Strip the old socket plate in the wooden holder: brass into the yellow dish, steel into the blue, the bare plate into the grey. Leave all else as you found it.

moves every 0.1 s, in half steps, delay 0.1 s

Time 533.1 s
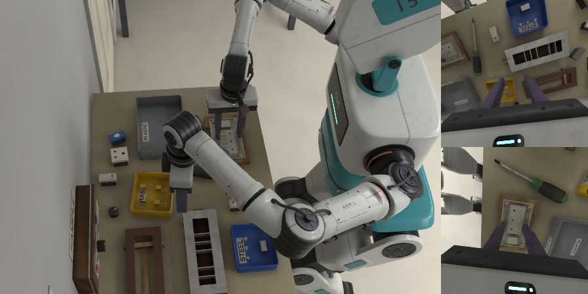C553 R526800485500600500401500487050e543723558 L496778420500600500497500400056e552724371

R500516500
hold
R500500500
R500500500500500500460
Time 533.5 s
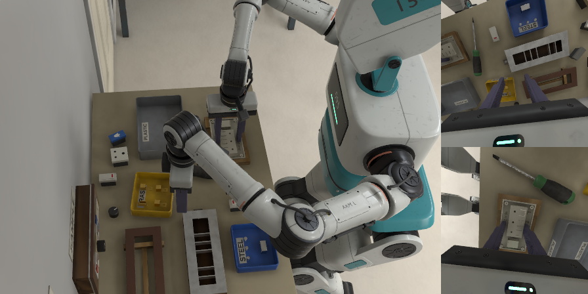C553 R526804485500600500401500487050e542725558 L496778420500600500497500400056e552724371

R500500500500500500460
R500500500500500500460
hold
R498500500500500500460
R504500500500500500490
R502498500500500500490
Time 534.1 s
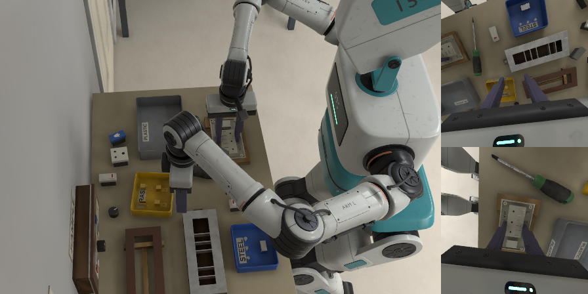C553 R525804485500600500401500487041e542725558 L496778420500600500497500400056e552724371

R502488500500500498490
R502474500
R502456500
R500448500
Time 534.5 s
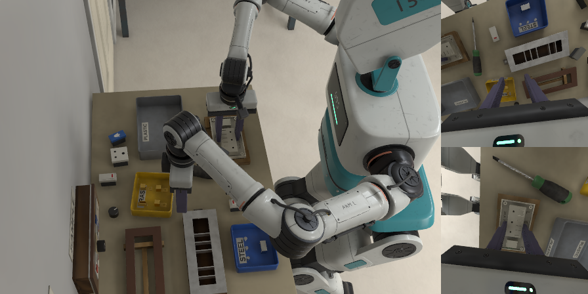C553 R526801485500600500401500487041e543724558 L496778420500600500497500400056e552724371

R500450500
R500460500
R500478500
R500494500
